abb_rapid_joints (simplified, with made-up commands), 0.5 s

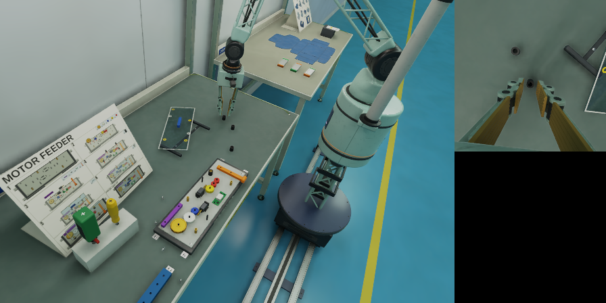R joints -26 48 119 0 12 -95, 626 284 857, 0 0 -100, 86 50 0, 31. Torso joints 219. Base. Camera 113 1393 1705, 28 -68 -68, -86 -49 13
MoveAbsJ [-25.5,48.3,119.3,-0.1,12.3,-94.6], v10, fine, tool0;
g_MoveTo 30.9;
Set_torso [218.8];
Set_base [0.0,0.0,0.0];

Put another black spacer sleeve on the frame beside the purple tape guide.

MoveAbsJ [-25.6,50.5,119.0,-0.4,10.4,-94.2], v50, fine, tool0;
